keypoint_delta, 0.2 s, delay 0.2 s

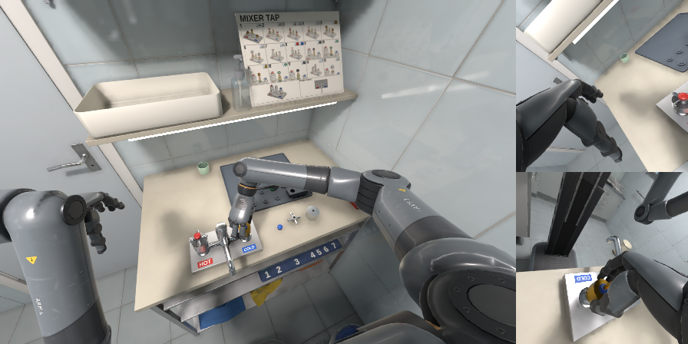R -46 596 351, 0 100 0, -40 0 -91, 40, tips 17 18 124, 26 74 125, 6 76 124, -13 40 66. L -368 409 249, 0 100 0, 26 0 -96, 96, tips 17 13 122, 29 -106 123, 6 -107 125, -18 -107 121. Base. Camera 681, 0 68 73, 100 0 0

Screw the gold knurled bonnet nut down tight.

R501500500495500482505500517t501508499i500495500m500496500r500499500 L500500500 B500500500
